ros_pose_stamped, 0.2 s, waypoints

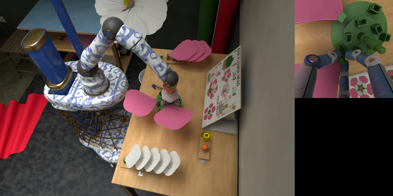R 506 -47 900, -5 11 -99, 71 70 4, 12, tips 0 -14 147, 10 6 147, -13 9 148. Base. Camera 635 -702 1933, -21 53 -82, 97 21 -11
pose: {position: {x: 0.5062, y: -0.0474, z: 0.9000}, orientation: {x: -0.386, y: -0.920, z: -0.041, w: 0.047}}
gripper: {position: 0.0118}
thumb: {thumb_x: 0.0000, thumb_y: -0.0144, thumb_z: 0.1473}
index: {index_x: 0.0102, index_y: 0.0058, index_z: 0.1466}
middle: {middle_x: -0.0128, middle_y: 0.0089, middle_z: 0.1481}
base: {forward: 0.0000, left: 0.0000, turn_left: 0.000}

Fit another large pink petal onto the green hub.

pose: {position: {x: 0.5055, y: -0.0468, z: 0.8948}, orientation: {x: -0.386, y: -0.920, z: -0.041, w: 0.047}}
gripper: {position: 0.0000}
thumb: {thumb_x: 0.0000, thumb_y: -0.0048, thumb_z: 0.1428}
index: {index_x: 0.0102, index_y: 0.0057, index_z: 0.1467}
middle: {middle_x: -0.0012, middle_y: -0.0039, middle_z: 0.1403}
base: {forward: 0.0000, left: 0.0001, turn_left: 0.000}
